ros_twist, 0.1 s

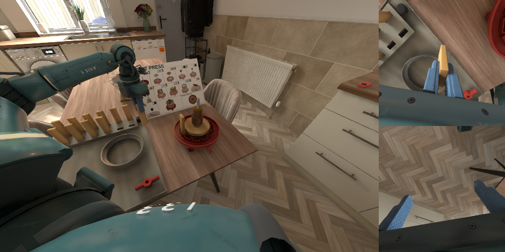R 327 -352 342, 0 0 -100, 0 100 0, 110. L 419 426 186, 0 0 -100, -3 -100 0, 11. Base. Head 26 43. Camera 104 36 506, 66 32 -68, 43 -90 0

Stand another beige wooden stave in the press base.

right_twist: {linear: {x: 0.000, y: 0.000, z: 0.000}, angular: {x: 0.00, y: 0.00, z: 0.00}}
right_gripper: {position: 0.110}
left_twist: {linear: {x: 0.108, y: -0.157, z: 0.012}, angular: {x: -0.04, y: -0.01, z: 0.64}}
left_gripper: {position: 0.000}
cmd_vel: {linear: {x: 0.000, y: 0.000}, angular: {z: 0.00}}
head: {pan: 0.00, tilt: 0.00}
